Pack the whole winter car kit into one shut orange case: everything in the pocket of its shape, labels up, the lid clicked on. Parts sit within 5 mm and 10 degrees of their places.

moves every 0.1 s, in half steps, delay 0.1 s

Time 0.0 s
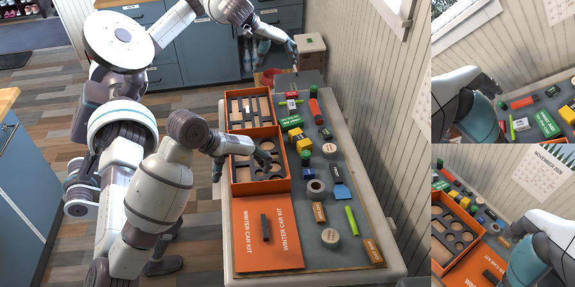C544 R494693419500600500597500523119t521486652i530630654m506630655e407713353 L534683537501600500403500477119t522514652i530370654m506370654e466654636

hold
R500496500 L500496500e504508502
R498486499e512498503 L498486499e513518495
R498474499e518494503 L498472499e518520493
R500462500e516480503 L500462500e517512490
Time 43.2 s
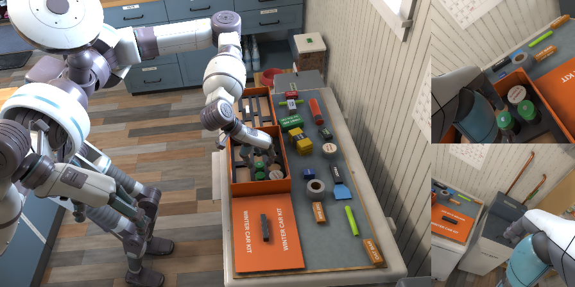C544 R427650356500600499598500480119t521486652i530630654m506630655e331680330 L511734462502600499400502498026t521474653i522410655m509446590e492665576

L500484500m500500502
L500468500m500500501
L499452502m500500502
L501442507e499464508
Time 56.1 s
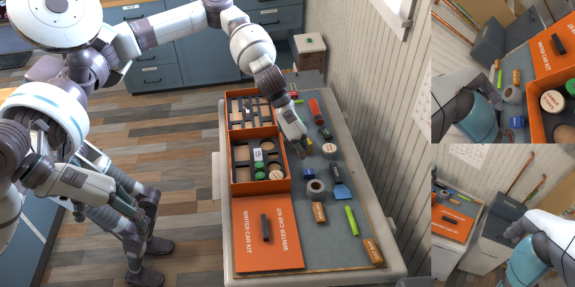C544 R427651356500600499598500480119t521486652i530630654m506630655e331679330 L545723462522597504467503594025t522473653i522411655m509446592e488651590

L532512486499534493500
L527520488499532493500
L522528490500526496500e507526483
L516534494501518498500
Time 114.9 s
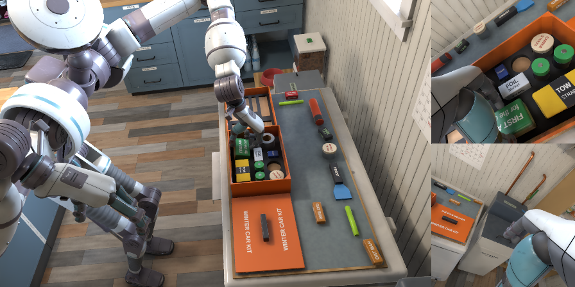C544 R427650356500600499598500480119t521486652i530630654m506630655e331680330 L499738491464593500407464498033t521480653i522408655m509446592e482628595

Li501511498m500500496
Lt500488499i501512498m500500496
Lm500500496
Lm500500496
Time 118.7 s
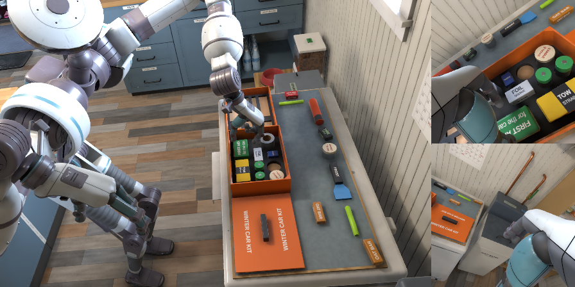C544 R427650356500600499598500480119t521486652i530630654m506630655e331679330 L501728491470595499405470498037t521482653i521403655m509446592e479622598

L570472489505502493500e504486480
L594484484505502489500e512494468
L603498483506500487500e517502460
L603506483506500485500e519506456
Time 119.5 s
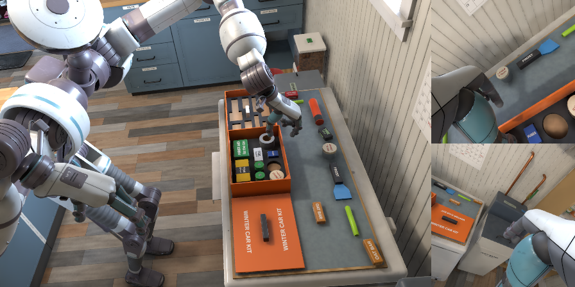C544 R427650356500600499598500480119t521486652i530630654m506630655e331680330 L539724486486599506401486498037t521482653i521403655m509446592e485623582

L602522485504502485500e521528450
L598522483506502485500e519528450
L591520485504500486500e516524452
L582518487504500486500e515526454
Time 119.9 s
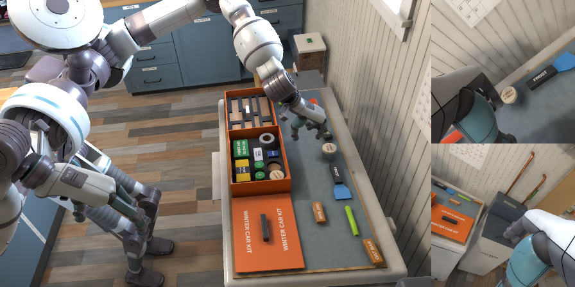C544 R427650356500600499598500480119t521486652i530630654m506630655e331679330 L561728483495599511400495499037t521482653i521403655m509446592e489628571

L567516490503502488500e511522463
L553510492502502490500
L532508496
L513504499
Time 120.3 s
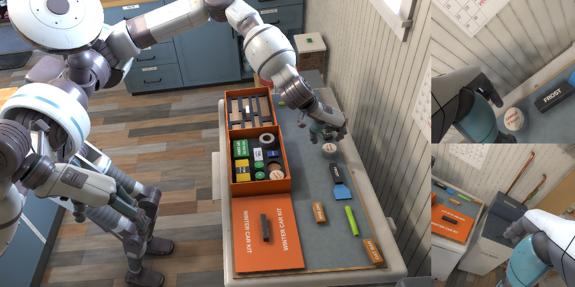C544 R427651356500600499598500480119t521486652i530630654m506630655e331680330 L575731481501599513400501499037t521482653i521403655m509446592e491632565

hold
hold
L502516501501498498500i500499500
L504532500t500502500i500497500
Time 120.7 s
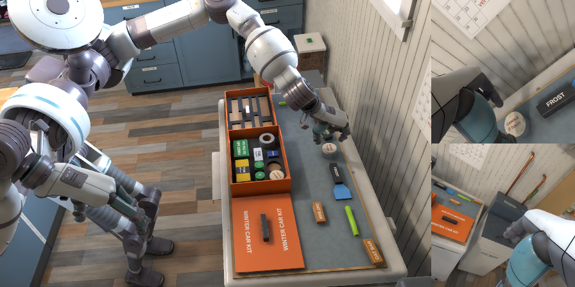C544 R427650356500600499598500480119t521486652i530630654m506630655e331680330 L576731481502599513400502499037t521482653i521403655m509446592e491633564

L503542499
L502538501501500498500t500502500
L499530502
L499520502
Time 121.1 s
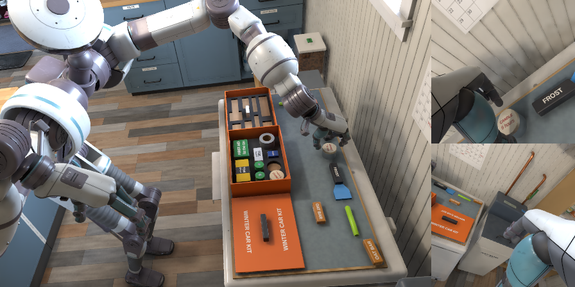C544 R427651356500600499598500480119t521486652i530630654m506630655e331680330 L576739481503599514400503499040t521483653i521400655m509446592e493638563

L500512500
hold
hold
hold
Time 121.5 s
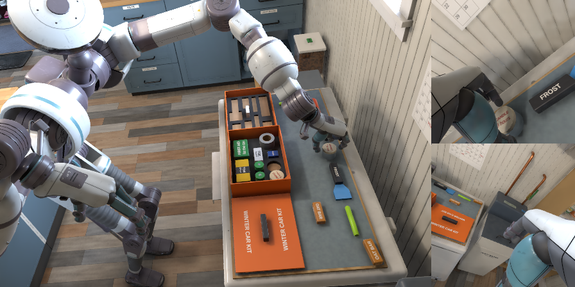C544 R427650356500600499598500480119t521486652i530630654m506630655e331680330 L576742481503599514400503499041t521484653i521400655m509446592e493639563

Lt500496500i500504500
Lt500495500i500505500
Lt500495500i500505500
Lt500496500i500505500
Lt500496500i500505500
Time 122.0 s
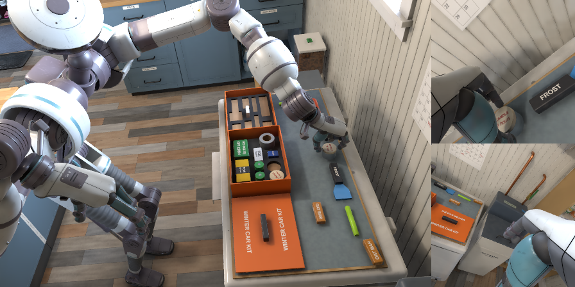C544 R427650356500600499598500480119t521486652i530630654m506630655e331680330 L576741481503599514400503499034t521479653i521405655m509446592e493639563

Lt500496500i501505500
Lt501496500i501505500
Lt501500500i500501500
Lt500495499i500505499m500500499
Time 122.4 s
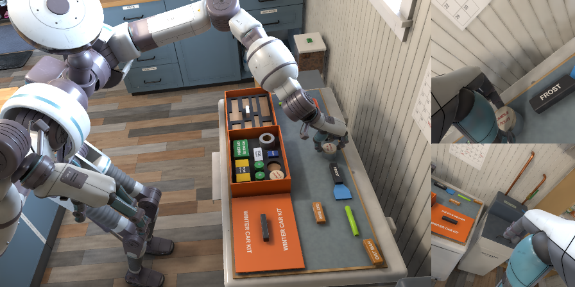C544 R427650356500600499598500480119t521486652i530630654m506630655e331680330 L576741481503599514400503499029t521477654i522409655m509446592e493639563

Lt500491498i501509498m500500496
Lt500488498i501512498
Lm500500496
L500492500t501488498i502512498m500500496
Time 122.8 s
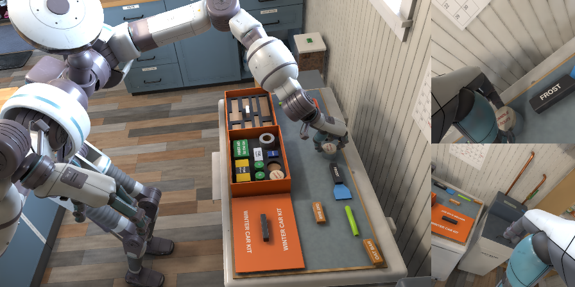C544 R427650356500600499598500480119t521486652i530630654m506630655e331680330 L576741481503599514400503499027t521476653i522410654m509446588e493639563

L498478499m500500496
L496458498500502500500m500500496
L488442497500506500500
L474434495502514501500m500500496
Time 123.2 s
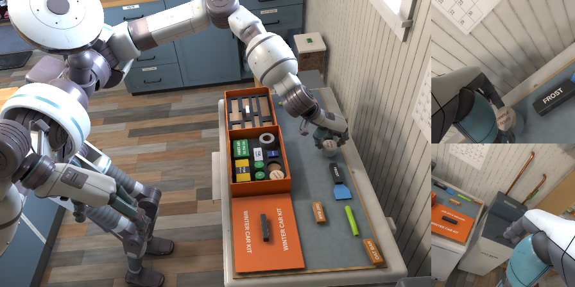C544 R427650356500600499598500480119t521486652i530630654m506630655e331680330 L575734481503599514400503501027t521475653i522410655m509446584e492635566

L458434491502522501500
L446446488504530502500e483458539
L441458486504534502500m500499498e484460532
L437470484504536502500e484466532
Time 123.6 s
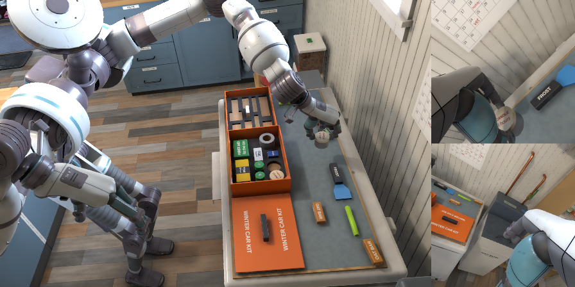C544 R427650356500600499598499480119t521486652i530630654m506630655e331679330 L565722478506599515402503521027t521475653i522410655m509445580e488626573

L435482485504536502500
L436482486504536502500
L436490486504536502500
L436492486504536502500e488486528
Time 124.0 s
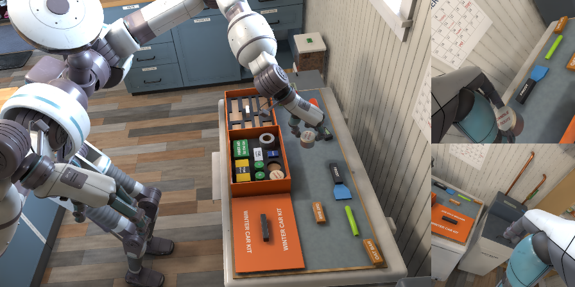C544 R427650356500600500598500480119t521486652i530630654m506630655e331680330 L551719475511598516411502546028t521475653i522410655m509445579e486623580

L436494486504536502500e488482523
L435494485504536502500e488484523
L435494485503536499500e490488519
L436496486503536499500
